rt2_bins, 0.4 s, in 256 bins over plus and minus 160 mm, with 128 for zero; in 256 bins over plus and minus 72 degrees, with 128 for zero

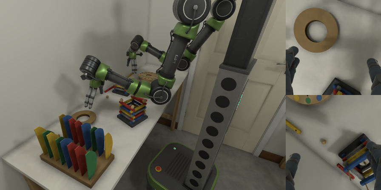R 611 -43 921, 6 3 -100, -89 45 -4, 126, tips 0 -74 145, 12 71 147, -12 72 147. L 464 420 903, 17 6 -98, 40 -91 2, 126, tips 0 75 145, 12 -74 146, -12 -74 147. Base. Camera -204 877 1381, 52 -70 -50, -78 -62 5

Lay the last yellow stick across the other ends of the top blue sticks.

0 173 68 91 135 126 77 0 128 128 128 128 129 128 128 129 128 128 128 128 128 128 128 0 128 128 128 128 128 128 128 128 128 128 128 128
